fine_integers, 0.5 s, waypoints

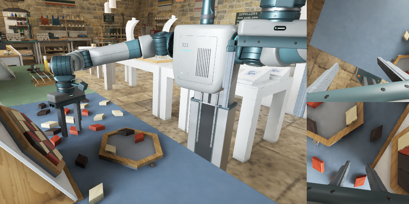R 620 -246 75, -1 0 -100, 99 14 -1, 53. L 506 380 316, 0 0 -100, 40 -92 0, 128. Base. Camera 957 475 458, -71 -62 -33, -66 75 2
61978,-24623,7510,-20504,-23707,37,5262,50645,38036,31556,30735,6438,-22,12800,0,0,0

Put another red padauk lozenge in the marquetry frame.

65782,-33254,5016,-21777,-22696,41,5262,50644,38047,31551,30712,6301,-30,12800,-11,37,5
